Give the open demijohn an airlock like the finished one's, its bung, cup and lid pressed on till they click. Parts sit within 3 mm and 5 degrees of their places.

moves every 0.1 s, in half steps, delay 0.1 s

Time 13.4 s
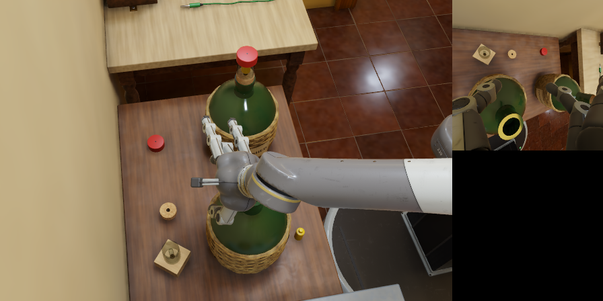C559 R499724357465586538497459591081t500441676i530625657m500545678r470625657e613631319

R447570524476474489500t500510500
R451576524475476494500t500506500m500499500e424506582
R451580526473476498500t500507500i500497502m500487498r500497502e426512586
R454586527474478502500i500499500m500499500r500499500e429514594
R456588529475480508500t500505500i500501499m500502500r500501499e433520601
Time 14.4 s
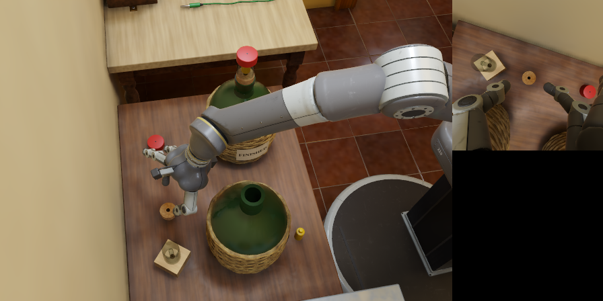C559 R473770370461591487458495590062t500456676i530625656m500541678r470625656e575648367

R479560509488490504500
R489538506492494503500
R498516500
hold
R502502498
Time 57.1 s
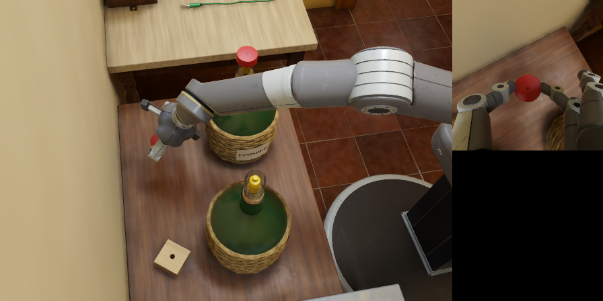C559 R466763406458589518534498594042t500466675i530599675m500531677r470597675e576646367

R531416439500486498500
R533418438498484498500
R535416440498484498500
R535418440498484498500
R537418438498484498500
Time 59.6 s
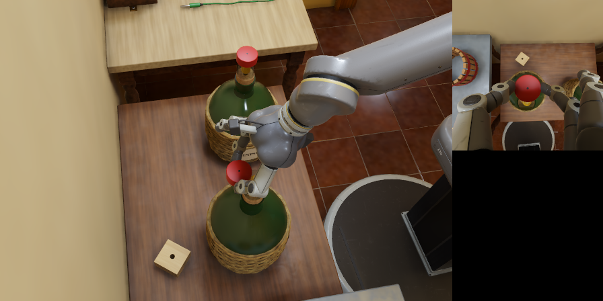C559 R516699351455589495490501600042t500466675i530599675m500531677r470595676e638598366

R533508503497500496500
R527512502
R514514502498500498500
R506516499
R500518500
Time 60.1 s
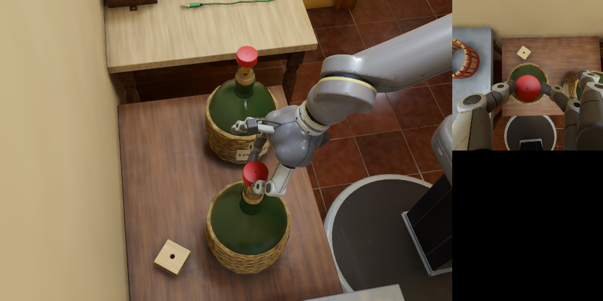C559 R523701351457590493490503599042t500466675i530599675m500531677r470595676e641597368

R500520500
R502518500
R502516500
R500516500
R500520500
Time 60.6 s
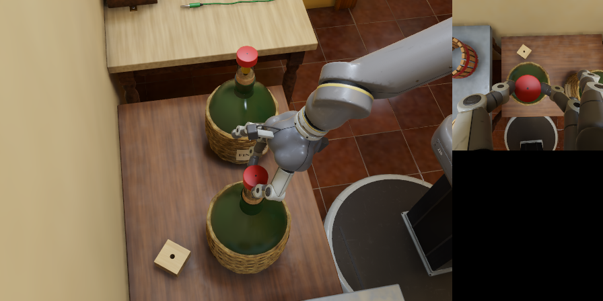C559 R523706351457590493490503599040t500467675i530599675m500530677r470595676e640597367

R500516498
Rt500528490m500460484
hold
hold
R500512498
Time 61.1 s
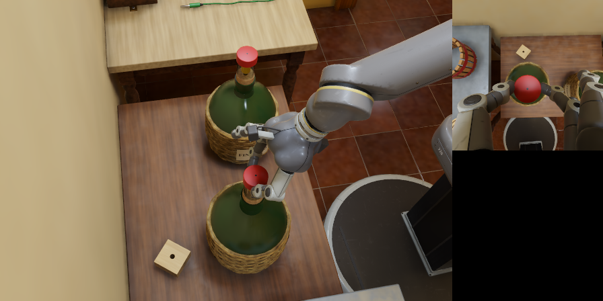C559 R523706352456590494490502599040t500467675i530599675m500530677r470595676e640598367

R500508498
R500502498
R500498498
R500496498
hold
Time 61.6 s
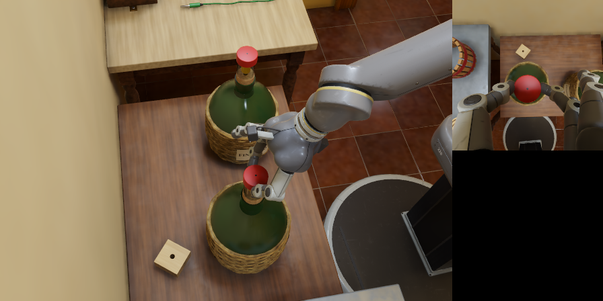C559 R523706352457590494490502599040t500467675i530599675m500530677r470595676e640598367

hold
Rt500515496m500478494
Rt500499500m500499500
Rt500499500m500501500
Rt500498500m500502500
Rt500497500m500502500
Rt500492500i500507496m500507500r500508496
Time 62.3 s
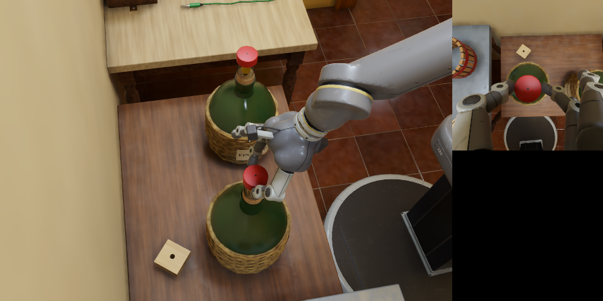C559 R523705351457590493490503599047t500463676i530599675m500534678r470595676e640597367

Rt500491500i500514491m500509500r500517491
Rt500494500i500515491m500507500r500517490
Ri500515490m500503500r500516489
Ri500512490r500514490
R500488500r500511492
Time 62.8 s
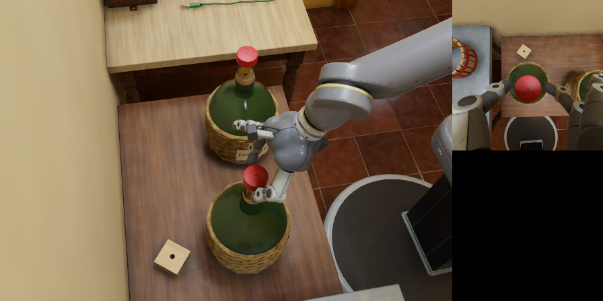C559 R523705351457590493490503599062t500456676i530619662m500542678r470618663e640597367

R500468500i500505496
R500444500502500500500i500503497r500502498
R500424498504500499500i500503497r500502498
R500424500504500497500i500505496
R500442500504500497500i500507494
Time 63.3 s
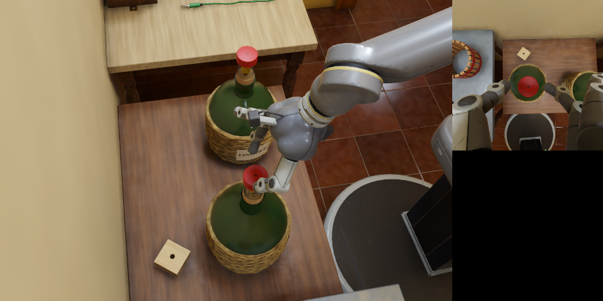C559 R523690351457590495490501600062t500456676i530618663m500542678r470622659e645596371

R498466500
Ri500505496
R500498500
hold
hold
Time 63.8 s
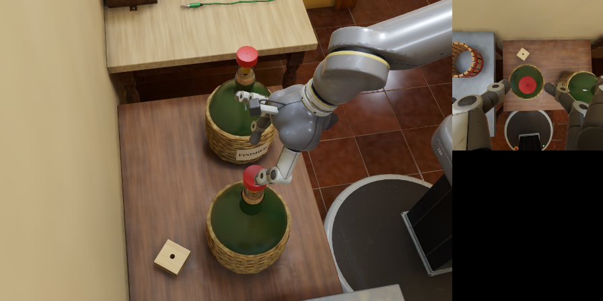C559 R523686351458591495490500600062t500456676i530625657m500542678r470623659e646596371

hold
hold
hold
hold
hold
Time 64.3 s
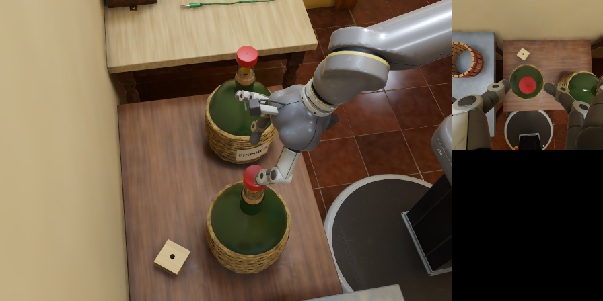C559 R523686351458591495490500600062t500456676i530625657m500542678r470623659e646596371

hold
hold
hold
hold
hold
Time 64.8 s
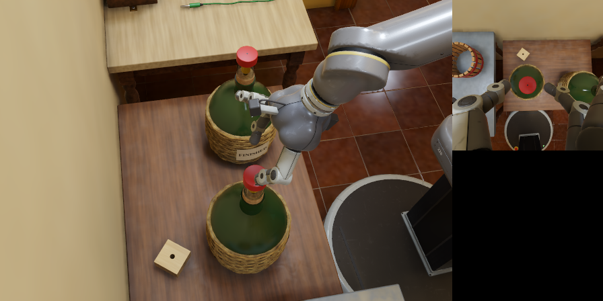C559 R523686351458591495490500600062t500456676i530625657m500542678r470623659e646596371

done
